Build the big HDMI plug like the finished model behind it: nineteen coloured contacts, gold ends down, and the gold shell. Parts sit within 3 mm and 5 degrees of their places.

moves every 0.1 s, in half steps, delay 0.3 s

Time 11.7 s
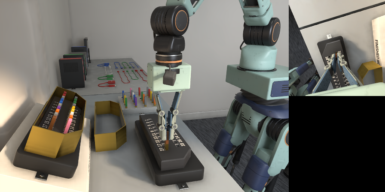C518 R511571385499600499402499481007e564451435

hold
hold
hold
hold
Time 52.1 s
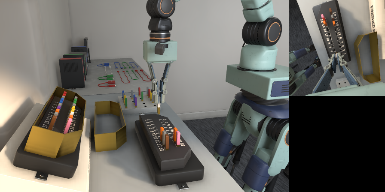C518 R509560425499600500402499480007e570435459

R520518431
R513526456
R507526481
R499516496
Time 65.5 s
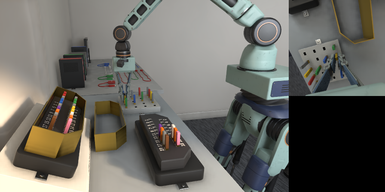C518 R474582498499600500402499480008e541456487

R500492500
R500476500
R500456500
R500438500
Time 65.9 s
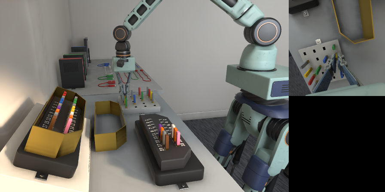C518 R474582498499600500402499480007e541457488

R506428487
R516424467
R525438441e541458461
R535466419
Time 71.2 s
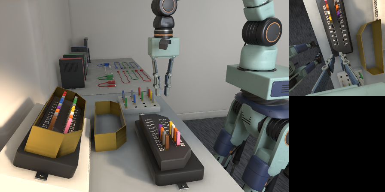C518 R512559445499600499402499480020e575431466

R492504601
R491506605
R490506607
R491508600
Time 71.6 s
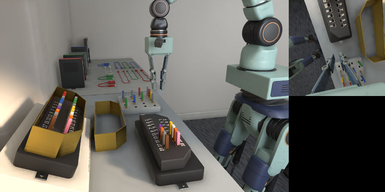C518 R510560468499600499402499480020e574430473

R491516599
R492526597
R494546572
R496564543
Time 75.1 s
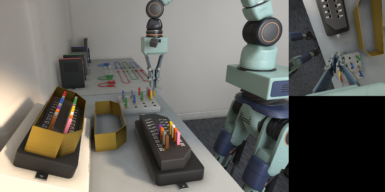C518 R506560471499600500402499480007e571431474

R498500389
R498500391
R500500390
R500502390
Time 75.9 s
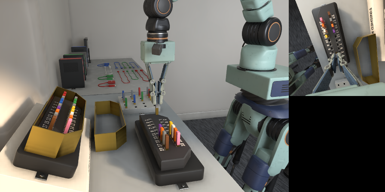C518 R507560422499600500402499480007e568437456

R499522485
R499512497
R499506502500500500500
hold
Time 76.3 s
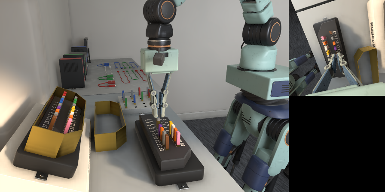C518 R507564408500600500402499480007e566442447

hold
hold
hold
R500506500
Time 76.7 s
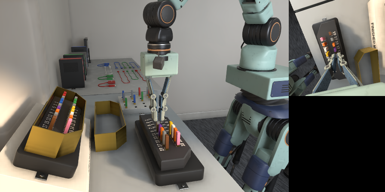C518 R506566407499600499402499480007e565443446

R501514498
R501528498
R500536500
R500528500
R500518500497500501513
hold
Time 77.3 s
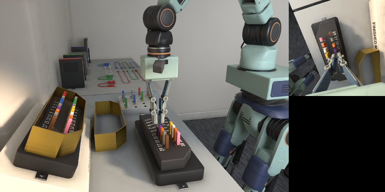C518 R507569407500600500402499480007e563444445

R500502500500500500500
hold
R500500500
hold
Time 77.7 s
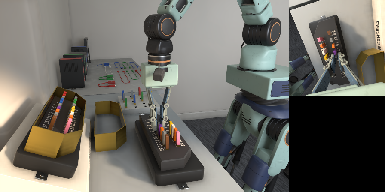C518 R507574407499600498402499480017e562446445

hold
hold
R500478500
R499452504
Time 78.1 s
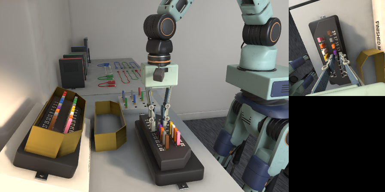C518 R507574407499600499402499480020e562446444

R499430521
R499426544
R502448575
R500478597
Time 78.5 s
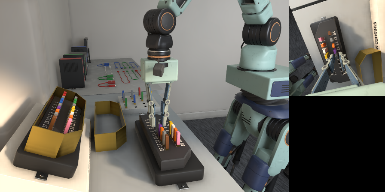C518 R506569407499600499402499480020e564444446

R499496608
R499502608
R499504608
R498506609e506490532
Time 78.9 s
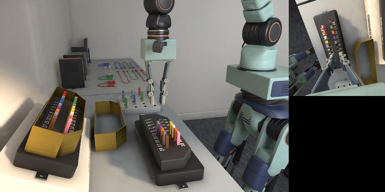C518 R506558422499600499402498480020e569436457

R501506608503500499500
R501506608
R499504608
R498506609
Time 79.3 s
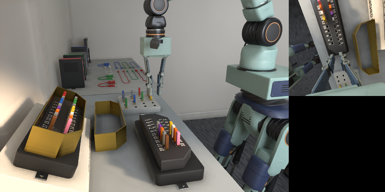C518 R506558443499600498402499480020e571433466

R498506609
R499506612
R500506610
R499506608
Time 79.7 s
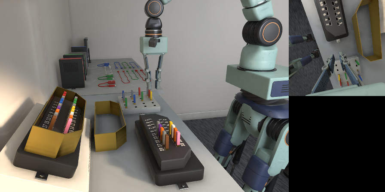C518 R505560470499600499402499480020e571431474

R499512606
R497522605
R498544584
R499562557
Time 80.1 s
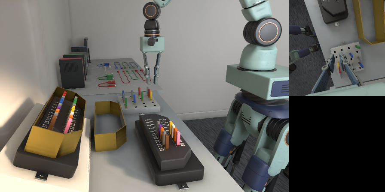C518 R505561494499600499402499480020e569432483

R501566528
R499560508
R501552498
R501540498e477518498
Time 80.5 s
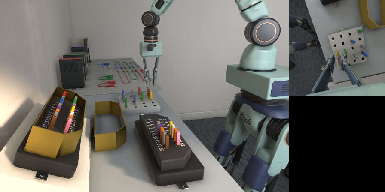C518 R504570513500600499402499480020e562437492

R501522498
R500506500
hold
hold
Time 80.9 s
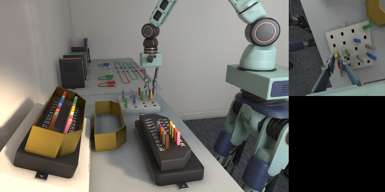C518 R504581514500600499402500480020e555443494

hold
hold
R500500500500500500480
hold
hold
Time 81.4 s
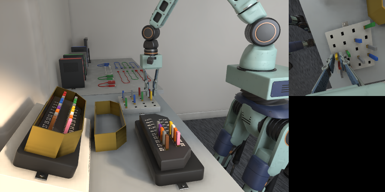C518 R504582514499600500402499480020e554443494

hold
hold
hold
R500490500
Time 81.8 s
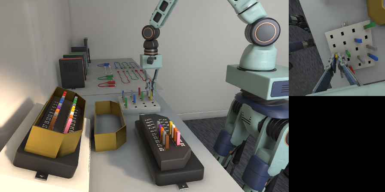C518 R504582514499600500402499480007e554443494

R500474500
R500456500
R498438499
R501430485
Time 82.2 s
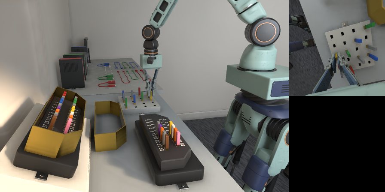C518 R504582514499600500402499480007e555443493

R503426461
R506440434
R507464412
R509488400
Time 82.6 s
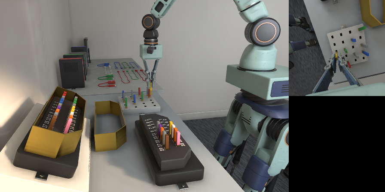C518 R504569513499600500402499480007e563437491

R510498393
R511500396
R509500395
R509500395
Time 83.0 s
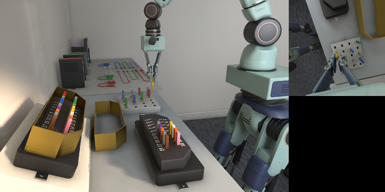C518 R506560495499600500402499480007e571431483

R509500395
R510500398e504502459
R510500398
R510500393
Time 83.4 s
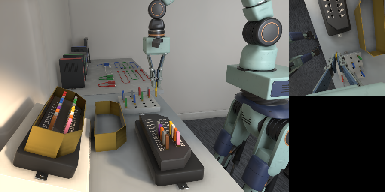C518 R508560472499600500402499480007e573430475

R508500397
R509500395
R509500395
R509502395
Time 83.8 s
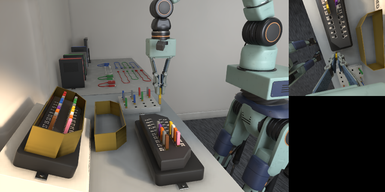C518 R511560449499600500402499480007e574431466

R508506397
R506514415
R506522439
R503524467
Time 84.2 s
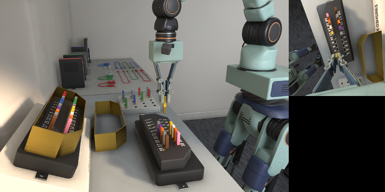C518 R513560428499600500402499480007e573434458

R502520488
R501514498
R499506502
hold
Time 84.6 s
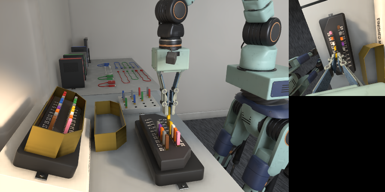C518 R515564412500600500402500480007e570438450

hold
hold
hold
R500506500
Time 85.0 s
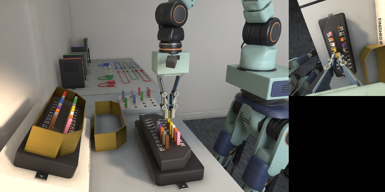C518 R515566411499600499402499480007e569438450

R500514500
R500528500
R500536500
R498530499
R498516499500500500513
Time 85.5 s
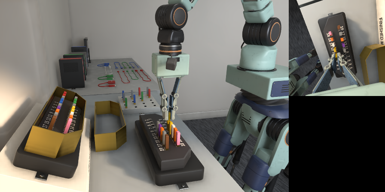C518 R515568411499600499402499480007e569439449

R500506500
hold
R500500500
hold
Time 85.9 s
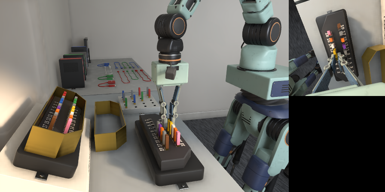C518 R515574411500600499402500480015e566442447

hold
hold
R500478500
R499452504
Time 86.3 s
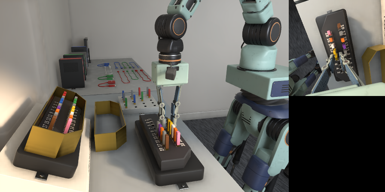C518 R515574411500600499402499480020e566442447

R495430520
R488426540
R478448569e522474539
R470478591500500500500e507484536
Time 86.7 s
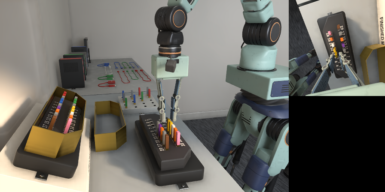C518 R515569411499600499402499480020e568440449

R465496602e493492538
R466504603e488498536
R466506603
R466506603
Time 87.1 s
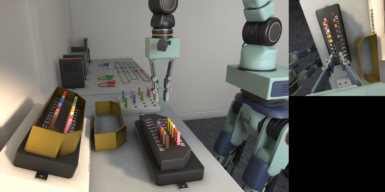C518 R509558428499600499402499480020e572434458

R466506603
R466506603
R466506603
R466506605
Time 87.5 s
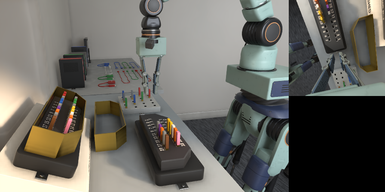C518 R501559451499600499402499480020e569434466

R466508603
R466508603
R467512601
R469522595
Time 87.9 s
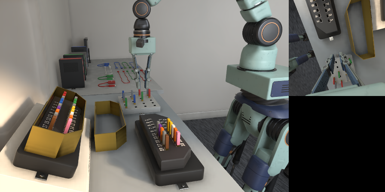C518 R493560474499600499402499480020e564436475

R476544576e459532526
R484562554
R491566526
R497562508
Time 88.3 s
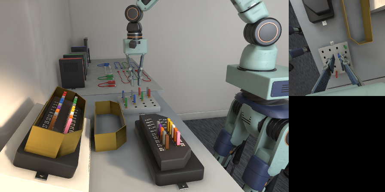C518 R487563493500600499402499480020e556440484

R501550498
R501538498
R500522500
hold
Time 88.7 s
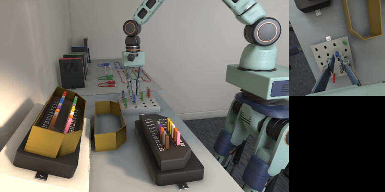C518 R484578500500600499402500480020e548448487

hold
hold
hold
R500500500500500500480
hold
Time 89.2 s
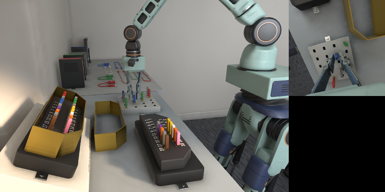C518 R484582500499600500402499480020e546450487

hold
hold
hold
hold
R500492500
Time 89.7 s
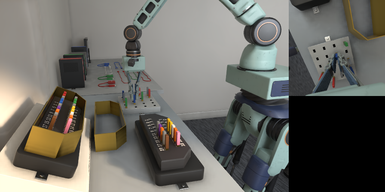C518 R484582500499600500402499480007e546450487

R500476500
R500456500
R500438500
R505430487
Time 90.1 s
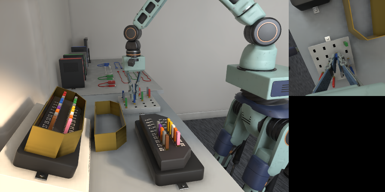C518 R484581500499600500402499480007e546450487

R508424465
R513438437
R519466414
R521488402
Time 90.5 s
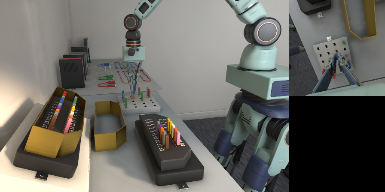C518 R485569500499600500402499480007e552444486

R523496398
R523498396e516492453
R523500398
R523500398
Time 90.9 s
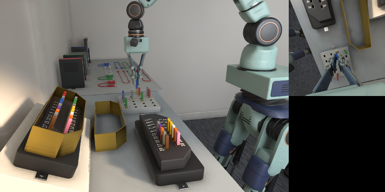C518 R488560485499600500402499480007e560438479

R523500398
R522500400
R521500397
R523500398
